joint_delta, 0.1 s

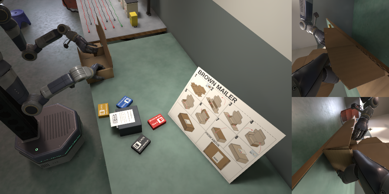R joints 36 23 -32 94 53 -79 -100, 538 -161 23, 61 3 -79, -2 100 2, 3, tips 12 40 121, 17 58 123, 3 59 124, -12 59 121, -28 61 108. L joints 21 10 -24 102 47 -62 -113, 541 85 47, 84 -5 -54, 6 100 0, 0, tips 16 -41 124, 21 -52 126, 5 -52 124, -13 -52 121, -28 -49 109. Torso joints 500. Base. Camera 517 -1041 838, 21 61 -77, 94 -33 0

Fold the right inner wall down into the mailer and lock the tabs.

R507467497512485537459497t505530484i503482492m501489495r501493497l500499500 L499501499497500500501501t506458474i496531482m500508496r501505498l500500500 B500500500
